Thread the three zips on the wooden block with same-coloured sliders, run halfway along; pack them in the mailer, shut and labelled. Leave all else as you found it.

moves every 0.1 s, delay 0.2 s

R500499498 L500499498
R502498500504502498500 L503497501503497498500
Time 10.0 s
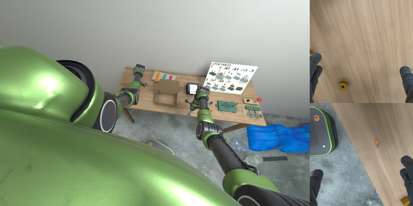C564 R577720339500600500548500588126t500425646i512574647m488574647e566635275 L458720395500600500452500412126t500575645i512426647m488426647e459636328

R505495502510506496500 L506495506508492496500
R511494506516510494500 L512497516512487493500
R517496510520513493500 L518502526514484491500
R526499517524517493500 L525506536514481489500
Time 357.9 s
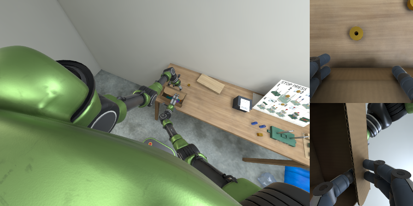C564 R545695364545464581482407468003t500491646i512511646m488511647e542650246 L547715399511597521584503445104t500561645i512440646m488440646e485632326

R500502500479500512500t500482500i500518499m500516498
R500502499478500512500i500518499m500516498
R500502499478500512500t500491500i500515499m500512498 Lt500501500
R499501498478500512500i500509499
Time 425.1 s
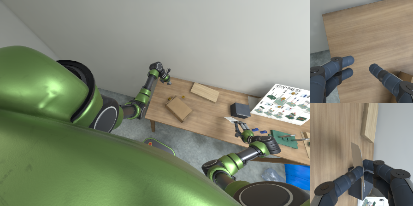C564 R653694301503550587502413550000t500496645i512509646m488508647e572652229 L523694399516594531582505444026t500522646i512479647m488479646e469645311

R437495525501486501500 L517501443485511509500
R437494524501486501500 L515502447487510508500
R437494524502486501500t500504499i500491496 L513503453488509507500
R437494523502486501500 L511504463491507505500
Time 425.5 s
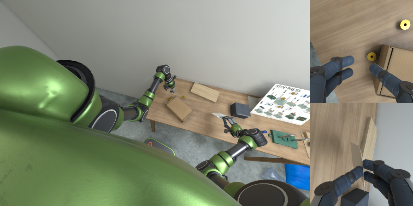C564 R629693312488550586494413549000t500496645i512509646m488508647e562653227 L529696377506599511573503432026t500522646i512479647m488479646e472646307

R437493523503486501500 L509504474494505503500
R437493522503486501500 L506503485496503502500
R437493522503486502500 L503502493498501501500
R437493522503486502500
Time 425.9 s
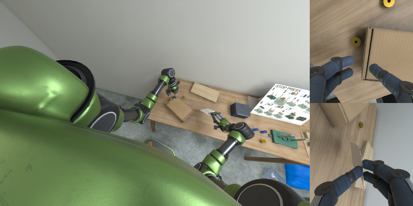C564 R608691320474548584487412546000t500495645i512509646m488508647e556654225 L533697365501600501567501426026t500522646i512479647m488479646e474647305

R437493522504486502500 L499500499
R436493522505485502500
R436494522505485502500
R437496522506485503500
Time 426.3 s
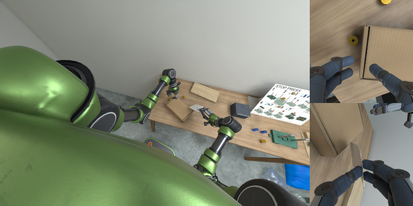C564 R586689327460544580482410541000t500495645i512509646m488508647e553654222 L534698364500600500567500426026t500522646i512479647m488479646e475646305

R439498522506485503500
R449502519506486503500
R461505515505487503500
R476505509503491502500
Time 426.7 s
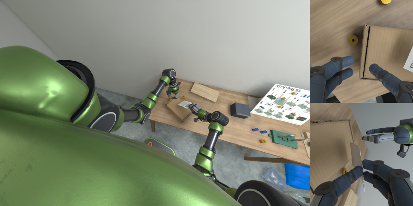C564 R565688335445538574478408531000t500495645i512509646m488508647e552654222 L534698364500600500567500426026t500522646i512479647m488479646e475646305

hold
hold
hold
hold
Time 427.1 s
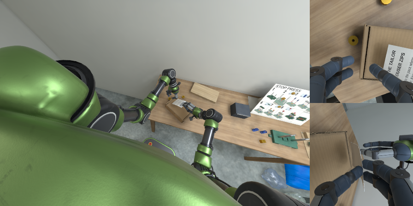C564 R557689338437535570477406526000t500495645i512509646m488508647e553654224 L534698364500600500567500426026t500522646i512479647m488479646e475646305

hold
hold
R501500499
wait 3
R500506499 L503500495
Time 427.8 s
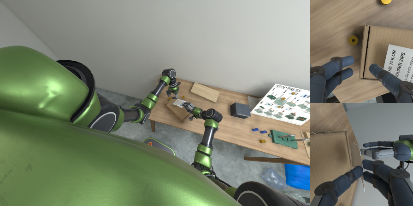C564 R557689338437534570477406526000t500495645i512509646m488508647e553654225 L534698364500600500567500426026t500522646i512479647m488479646e475646305

R500513499 L506502491
R501518498 L511504487
R501519497 L513506485
R502518496499500498500 L513506485
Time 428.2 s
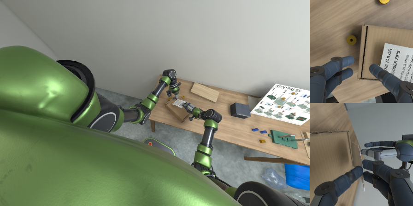C564 R558692338437534570477406526000t500495645i512509646m488508647e553654225 L535698363500600500567500426026t500522646i512479647m488479646e475647304

R503518495496500496500 L510505487
R504517494493500493500 L506503491
R504516494490500491500
R503514495488500489500
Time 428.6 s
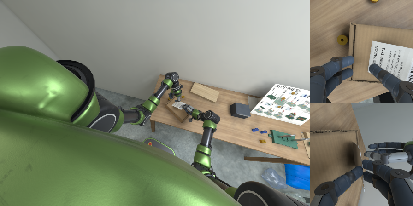C564 R558698337438537569475407528000t500495645i512509646m488508647e553654225 L539700358500600500567500426026t500522646i512479647m488479646e476647302

R502512496486500487500 L500500499
R502510497485500486500
R501509497485500486500
R501506498490500490500
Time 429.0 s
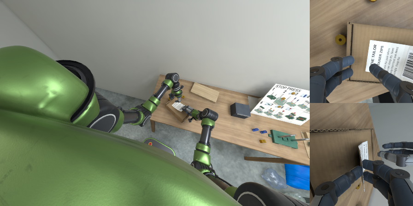C564 R560704335444554562464416540000t500495645i512509646m488508647e554654227 L539701358500600500567500426026t500522646i512479647m488479646e476647302

R500503499494500495500
hold
hold
hold
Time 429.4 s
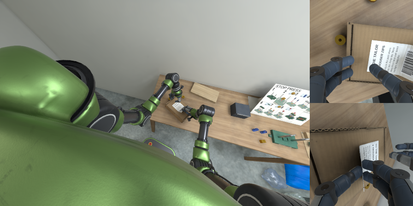C564 R560706335450567556455425549000t500495645i512508646m488508647e554654230 L540701358500600500567500426026t500522646i512479647m488479646e476647302

L507505491
L514511483
L519516477
L518516478
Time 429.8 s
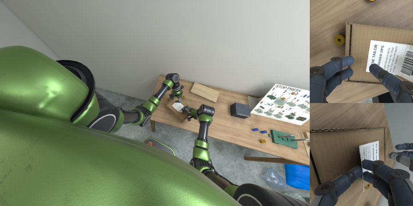C564 R560706335450567555455426550000t500495645i512508646m488508647e554654230 L541701357500600500567500426026t500522646i512479647m488479646e476647301

L514516483
L508514490
L503512495
L501509498
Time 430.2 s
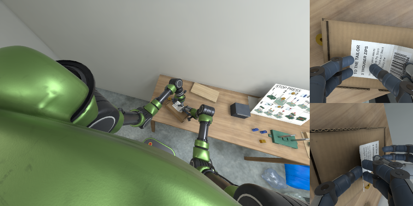C564 R560706335450567555455426550000t500495645i512508646m488508647e554654231 L546707350500600500567500426026t500522646i512479647m488479646e477648299

L500506499
hold
hold
hold
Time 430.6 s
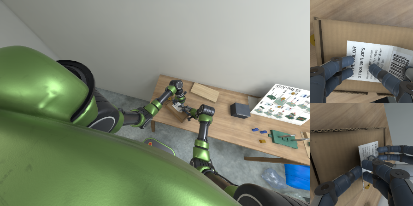C564 R560706335450567555455426550000t500494646i512508646m488507647e555654231 L547709350500600500567500426025t500521645i512479647m488479646e478648299

Rt500503498i500496498m500496498
R500498499t500499500i500500501m500499500 Lt500502501
R502497497t500498500i500502500m500502500
R504495495t500497500i500503500m500503500
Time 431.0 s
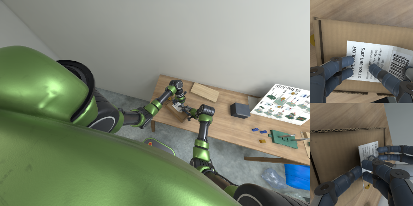C564 R560706335450567555455426550000t500494646i512508646m488507647e555654231 L547709350500600500567500426025t500521645i512479647m488479646e478648299

R508494490t500497500i500505500m500505500
R511492486t500492499i500508500m500508500 Li500499500
R516490481t500493498i500505500m500505500
R520487476i500502500 Lt500498500
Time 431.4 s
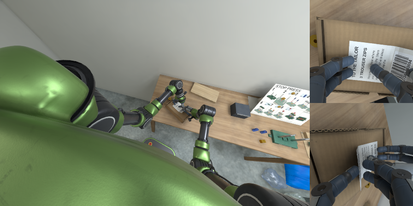C564 R562705334450567555455426550006t500487647i512511646m488511647e555654230 L548709349501600499567499426028t500525646i512480647m488479646e478648299

R527483469t500499497m500501500 Lt500497500
R532478464t500502498i500500501 Lt500496500
R536474460t500502500
R535472460t500502501 Lt500496500
